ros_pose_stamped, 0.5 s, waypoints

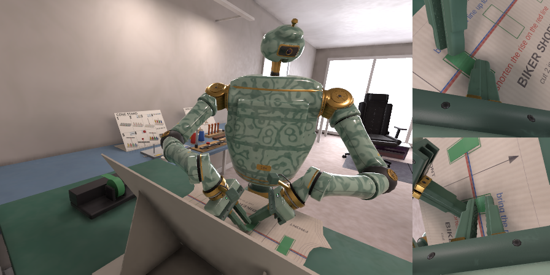R 485 -44 31, -17 61 -77, 81 -36 -46, 13. L 437 -20 18, 1 -71 -70, -100 -2 0, 0. Base. Camera 991 -26 404, -93 -26 -25, -28 96 5
right_pose: {position: {x: 0.4845, y: -0.0442, z: 0.0310}, orientation: {x: -0.821, y: -0.461, z: -0.079, w: 0.327}}
right_gripper: {position: 0.0130}
left_pose: {position: {x: 0.4369, y: -0.0198, z: 0.0178}, orientation: {x: 0.658, y: -0.645, z: 0.276, w: 0.272}}
left_gripper: {position: 0.0000}
base: {forward: 0.0000, left: 0.0000, turn_left: 0.000}

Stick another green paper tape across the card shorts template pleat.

right_pose: {position: {x: 0.4750, y: -0.1074, z: 0.0738}, orientation: {x: -0.829, y: -0.437, z: -0.089, w: 0.338}}
right_gripper: {position: 0.0330}
left_pose: {position: {x: 0.4452, y: -0.0233, z: 0.0246}, orientation: {x: 0.661, y: -0.645, z: 0.273, w: 0.269}}
left_gripper: {position: 0.0004}
base: {forward: 0.0001, left: -0.0001, turn_left: 0.000}
